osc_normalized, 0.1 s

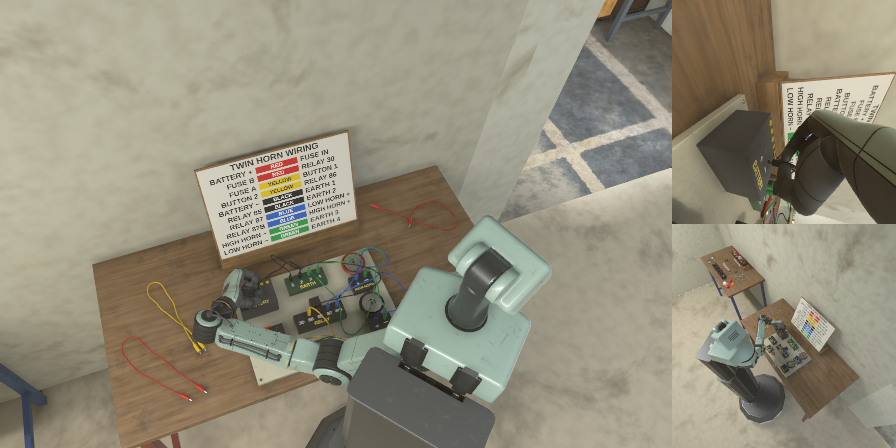R 143 548 106, 65 -47 -60, 62 78 6, 0, tips 22 44 129, 25 67 131, 9 54 76, -13 51 68. Base. Camera -411 11 1574, 49 26 -83, 51 -86 3

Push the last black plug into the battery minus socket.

[0.003, -0.002, -0.002, -0.017, -0.021, 0.000, 1.00, 0.000, 0.000, 0.000, 0.000, 0.000, 0.000, 0.000, 0.000, 0.000, 0.000, 0.000, 0.000, 0.000, 0.000, 0.000]
